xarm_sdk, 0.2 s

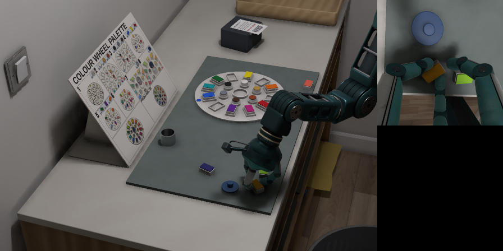R 381 345 32, 20 -19 -96, -27 -95 13, 27, tips 0 -22 153, 18 10 152, -19 11 153. Base. Camera 104 1583 1121, 28 -76 -58, -94 -33 -3
arm.set_servo_cartesian([381.0, 345.0, 32.5, 172.0, -13.8, -13.6])
arm.set_gripper_position(152)
arm.move_thumb(0.0, -21.6, 152.9)
arm.move_index(17.9, 10.4, 152.2)
arm.move_middle(-19.3, 11.2, 152.6)
base.move(0.0, 0.0, 0.0)

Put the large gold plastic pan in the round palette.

arm.set_servo_cartesian([382.0, 344.8, 34.4, 172.0, -13.8, -13.6])
arm.set_gripper_position(66)
arm.move_thumb(0.0, -14.6, 148.9)
arm.move_index(9.9, 5.4, 147.2)
arm.move_middle(-9.3, 5.2, 147.6)
base.move(0.1, 0.0, 0.0)
